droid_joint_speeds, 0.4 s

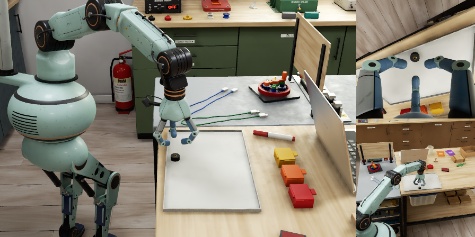R joints 114 64 46 8 73 -89, -305 -632 944, -1 0 -100, 88 -47 -1, 39, tips 0 -27 133, 24 14 133, -23 14 132. Torso joints 262. Base. Camera -1291 -1092 1621, 80 36 -48, 41 -91 0

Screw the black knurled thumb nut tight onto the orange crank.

[-0.01, 0.08, 0.05, 0.01, -0.13, -0.01, 0.78, 0.000, 0.006, 0.000, -0.007, -0.006, -0.003, 0.006, -0.003, 0.000, 0.000, 0.000, 0.000, 0.000]
